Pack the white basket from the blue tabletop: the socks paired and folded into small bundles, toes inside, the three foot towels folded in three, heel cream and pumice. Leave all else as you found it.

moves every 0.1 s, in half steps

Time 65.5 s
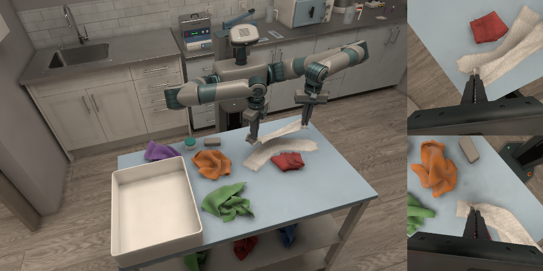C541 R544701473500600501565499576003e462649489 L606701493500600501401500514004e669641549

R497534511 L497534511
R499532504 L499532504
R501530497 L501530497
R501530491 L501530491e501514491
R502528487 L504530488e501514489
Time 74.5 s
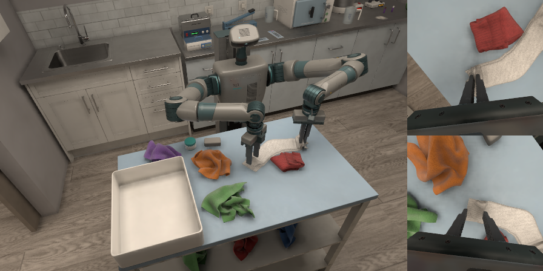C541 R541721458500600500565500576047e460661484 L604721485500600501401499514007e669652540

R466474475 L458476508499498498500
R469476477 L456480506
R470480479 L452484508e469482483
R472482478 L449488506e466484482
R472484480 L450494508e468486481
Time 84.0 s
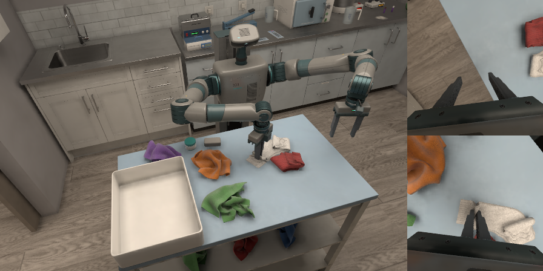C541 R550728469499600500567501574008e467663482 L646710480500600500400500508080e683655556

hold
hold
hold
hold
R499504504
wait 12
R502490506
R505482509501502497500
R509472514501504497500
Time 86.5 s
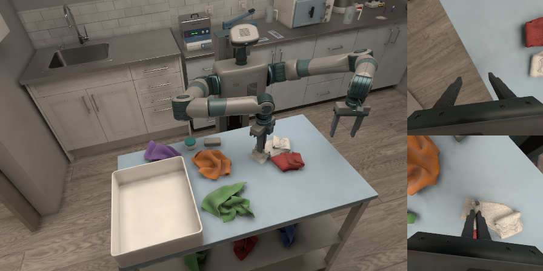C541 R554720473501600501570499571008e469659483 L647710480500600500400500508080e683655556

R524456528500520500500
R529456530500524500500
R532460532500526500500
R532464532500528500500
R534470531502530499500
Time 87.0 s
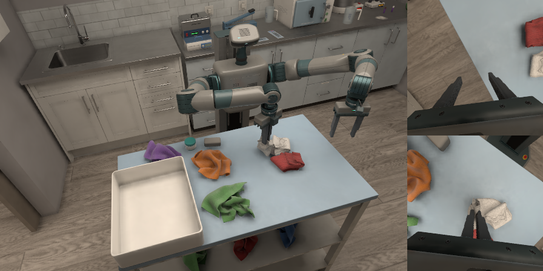C541 R560712478500600500581499559008e475652485 L647710480500600500400500508080e683655556

R534474531502532499500
R535478528500534500500
R537482528500536500500
R538484525500536500500
R539488523500536500500
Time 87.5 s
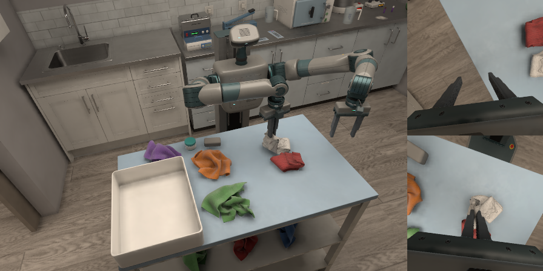C541 R567708484500600501593499538007e482647487 L647710480500600500400500508080e683655556

R540498520500534500500
R541506516499532498500
R542518513499532498500
R544526511499530498500e544498504
R542530511500528500500
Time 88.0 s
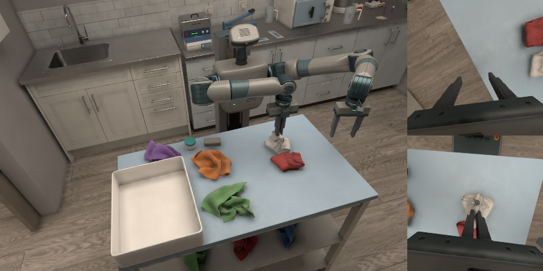C541 R576710487501600501599499515007e491645488 L647710480500600500400500508080e683655556

R541530509500526500500
R536530507500522500500
R534528506499520498500
R531526504499516498500
R528524503499516498500
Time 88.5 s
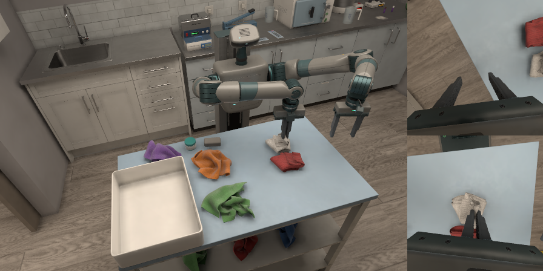C541 R584716488501600501600499500007e499645489 L647710480500600500400500508080e683655556

R526522502500512500500
R522522501500508500500
R517520501
R511518503
R507516502
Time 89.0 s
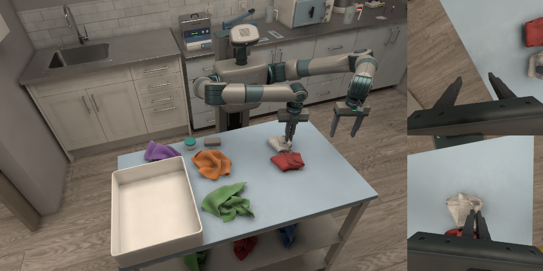C541 R589721488500600501600500494007e504647489 L647710480500600500400500508080e683655556

R505514503
hold
hold
hold
R498500501
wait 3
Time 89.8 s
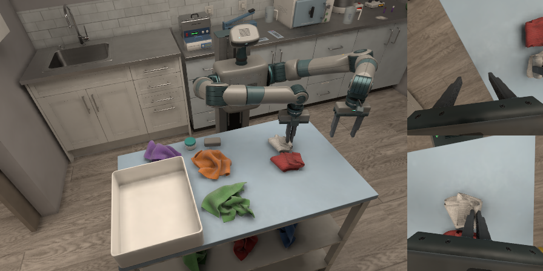C541 R590723488501600501600499494007e505648488 L647710480500600500400500508080e683655556

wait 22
R503498501500502500505
R507498502500502500511
R511498501
R509498501498500501509
R507498502
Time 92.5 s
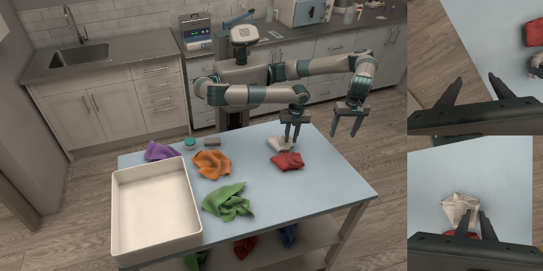C541 R592723488500600501600500493027e507649489 L647710480500600500400500508080e683655556

R504494501
R503482501
R500466500
R498454501
R496448501500500500506
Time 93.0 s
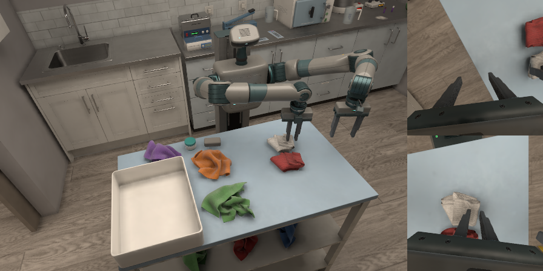C541 R593719488500600500600500493027e507647490 L647710480500600500400500508080e683655556

R497458503500498500500
R496470501500494500506
R494482502500488500500
R492486501500482500506
R490488501500476500500
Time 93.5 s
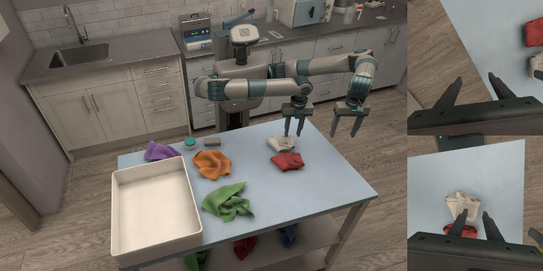C541 R592713488500600500600500499045e507644491 L647710480500600500400500508080e683655556

R488490502500470500506
R488490502500464500500
R486492503500460500506
R486492503500458500500
R486492503500454500506
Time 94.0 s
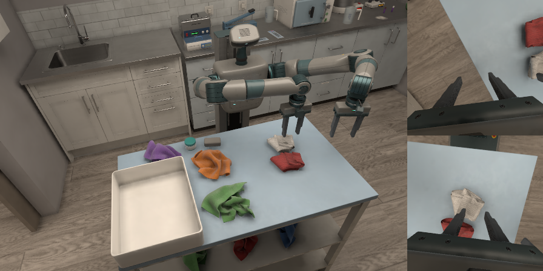C541 R590711488500600500597500524057e505646490 L647710480500600500400500508080e683655556

R485494501500452500500
R484494501500452500506
R484496501500452500500
R484494501500452500506
R486496503500454500500
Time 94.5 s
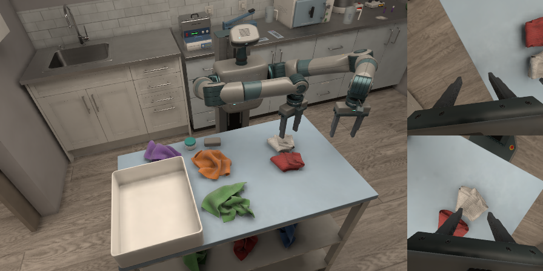C541 R587710488500600500583500555075e502648488 L647710480500600500400500508080e683655556

R486498503500456500506
R488498502500458500500
R485500501500458500507
R487500500500458500500
R488500502500458500507
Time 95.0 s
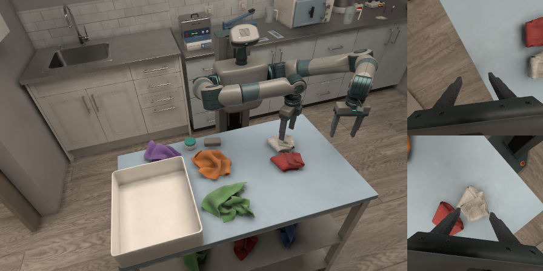C541 R585710488500600500563500578088e500651486 L647710480500600500400500508080e683655556

R488502502500458500500
R488504502500458500507
R488504502500458500500
R488504502500458500506
R488506502500458500500
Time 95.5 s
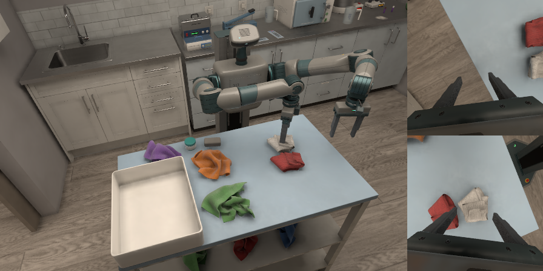C541 R583711488500600500536500593108e499654485 L647710480500600500400500508080e683655556

R488508502500456500507
R488508502500456500500
R487508500500456500507
R488508502500456500500e491516492
R488510502500456500500e489514493
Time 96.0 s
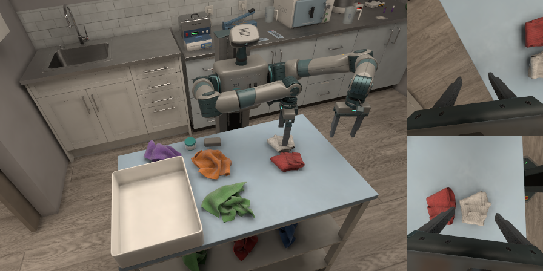C541 R581713488500600500506500600122e497657483 L647710480500600500400500508080e683655556

R491506503500468500500
hold
hold
hold
hold
R503516503500500500497
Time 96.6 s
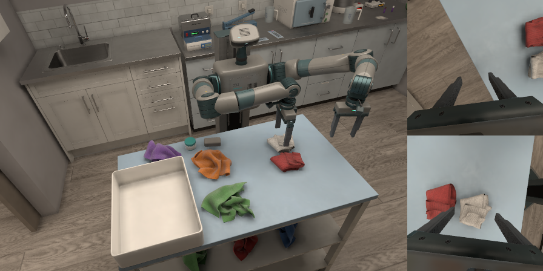C541 R580714488500600500491500600122e496658483 L647710480500600500400500508080e683655556

R508536504
R510548505
R510548505
R506542504
R501536504
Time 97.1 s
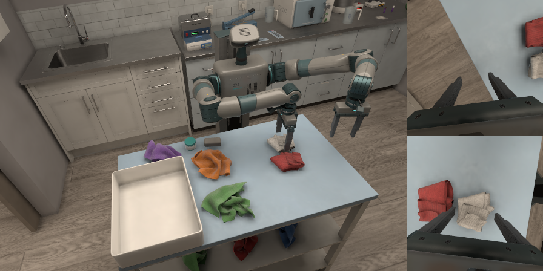C541 R582722489499600500491500600119e498663481 L647710480500600500400500508080e683655556

R498532501499500498500
R498528501
R498522501
R498516501
hold
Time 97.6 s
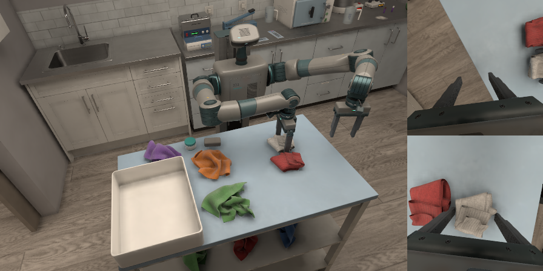C541 R582728489500600500491500600119e498666480 L647710480500600500400500508080e683655556

hold
hold
R499498503500500500497
hold
R499498503500500500497
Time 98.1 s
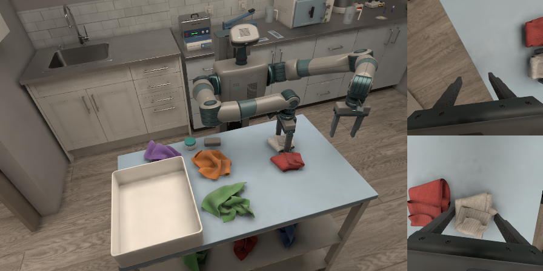C541 R582729489500600500491500600116e498667480 L647710480500600500400500508080e683655556

hold
R496498501500500500497
hold
R496498501500500500497
hold
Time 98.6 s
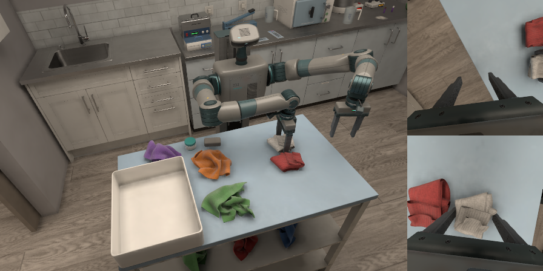C541 R582729489500600500491500600107e498667480 L647710480500600500400500508080e683655556

R499498503500500500497
hold
R499498503500500500497
R498498501
R498498501499500498497
